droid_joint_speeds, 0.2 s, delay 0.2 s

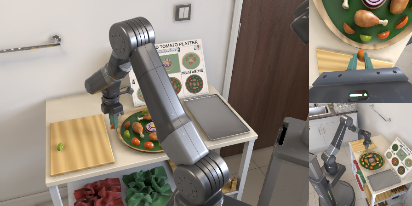R joints 20 48 80 0 52 -83, 548 -241 74, 0 1 -100, -89 45 1, 20. Torso joints 454. Base. Camera -109 560 866, 41 -72 -56, -87 -49 -1

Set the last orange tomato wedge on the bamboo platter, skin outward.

[0.34, 0.26, -0.46, 0.01, 0.20, -0.79, 0.85, 0.000, 0.000, 0.000, 0.00]
